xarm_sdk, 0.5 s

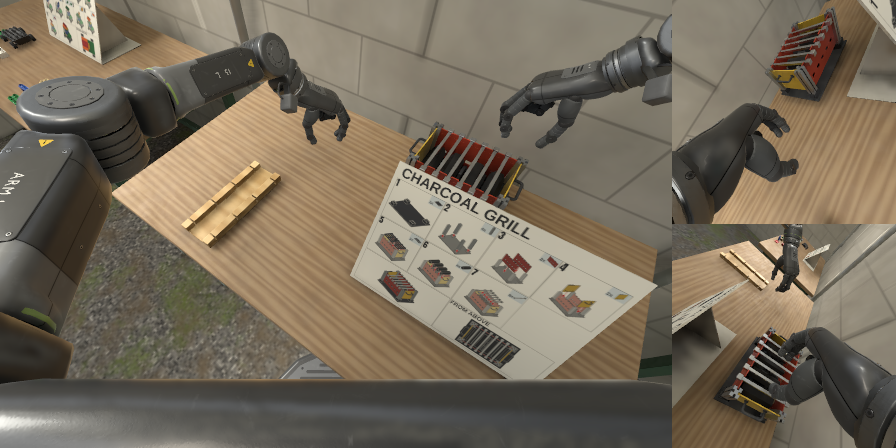R 489 -347 1078, 0 0 -100, 54 84 0, 45, tips 15 16 124, 24 77 125, 7 77 125, -10 40 66, -21 39 59. L 607 23 967, 0 0 -100, -31 95 0, 45, tips 15 -17 124, 24 -77 126, 6 -77 125, -10 -40 66, -21 -39 60. Base. Head 0 58. Camera 63 -2 1456, 53 0 -85, 0 -100 0
right.set_servo_cartesian([488.7, -347.0, 1078.0, 180.0, -0.2, 147.0])
right.set_gripper_position(401)
right.move_thumb(15.1, 16.4, 124.5)
right.move_index(24.1, 76.5, 125.0)
right.move_middle(6.7, 76.8, 125.3)
right.move_ring(-9.7, 40.2, 66.0)
right.move_little(-21.0, 39.1, 59.1)
left.set_servo_cartesian([607.1, 22.5, 967.5, -179.7, 0.1, -162.0])
left.set_gripper_position(399)
left.move_thumb(14.8, -16.8, 124.1)
left.move_index(23.9, -77.0, 125.5)
left.move_middle(6.4, -76.8, 125.3)
left.move_ring(-10.0, -40.0, 65.7)
left.move_little(-21.4, -39.2, 59.9)
base.move(0.0, 0.0, 0.0)
head.move(0.1, 58.1)

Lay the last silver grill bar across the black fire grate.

finish()
